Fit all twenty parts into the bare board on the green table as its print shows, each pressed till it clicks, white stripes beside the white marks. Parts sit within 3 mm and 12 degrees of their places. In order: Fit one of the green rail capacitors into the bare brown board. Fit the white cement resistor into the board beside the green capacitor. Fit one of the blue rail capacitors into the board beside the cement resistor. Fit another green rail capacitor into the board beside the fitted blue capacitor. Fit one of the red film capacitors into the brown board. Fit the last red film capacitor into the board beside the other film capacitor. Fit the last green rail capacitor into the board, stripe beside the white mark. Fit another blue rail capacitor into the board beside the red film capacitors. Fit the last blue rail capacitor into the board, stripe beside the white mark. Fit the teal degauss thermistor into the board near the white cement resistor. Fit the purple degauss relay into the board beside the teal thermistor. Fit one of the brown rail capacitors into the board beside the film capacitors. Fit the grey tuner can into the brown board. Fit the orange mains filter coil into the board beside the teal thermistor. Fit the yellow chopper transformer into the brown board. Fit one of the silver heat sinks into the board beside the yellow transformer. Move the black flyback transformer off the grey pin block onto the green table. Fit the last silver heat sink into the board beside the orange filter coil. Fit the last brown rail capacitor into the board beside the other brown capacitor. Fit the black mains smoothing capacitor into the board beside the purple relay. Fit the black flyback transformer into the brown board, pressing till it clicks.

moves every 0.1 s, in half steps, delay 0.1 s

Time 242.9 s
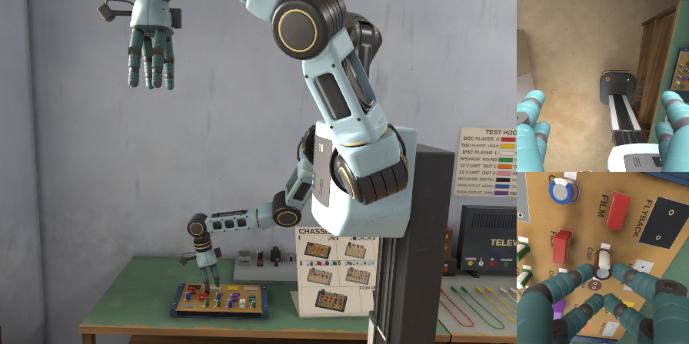C509 R464657601521598505474500597015t518484631i519516630m481507631r481494631e525584586 L454491443500600500495500600112t519566631i519434631m481434631r481566631e520468421

R503474499t501493500i500509500m500512500r500487500e502492513
R516464508500498500500t501498500i500504500
R540462522499492497500i500499500m500505500
R567466544501482494500t500490501i500509501m500514501r500486501
R587470565502468492500t500482501i500516501m500520501r500481501
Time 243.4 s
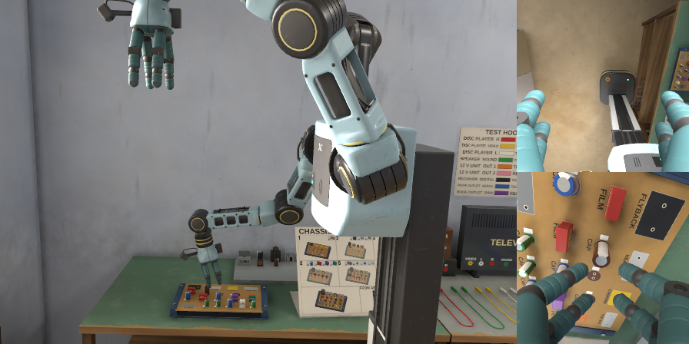C509 R465653602521598505473501596028t519479631i519523630m481519631r481481631e528583589 L453491443500600500495500600112t519566631i519434631m481434631r481566631e520468420

R593474581504458490500t500484500m500517500r500483500
R592476592505452489500
R582478595505452489500
R571480595507450488500m500502500
R557480594509450489500
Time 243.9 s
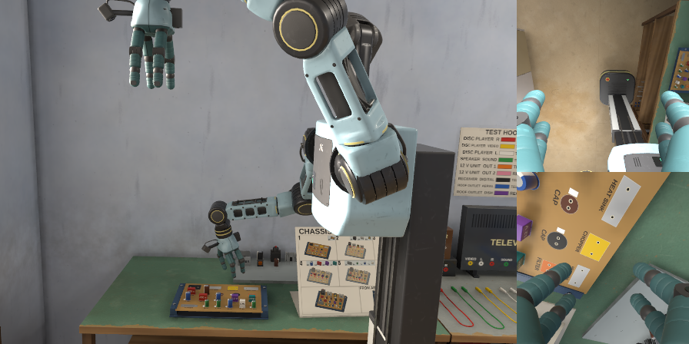C509 R482648618524596514448500585061t519461631i519538631m481538631r481462631e543577600 L454491443500600500495500600112t519566631i519434631m481434631r481566631e520468420

R547482595509450489500
R538482594510450492500
R529484593510450492500
R521484593511450493500
R513486590511450493500
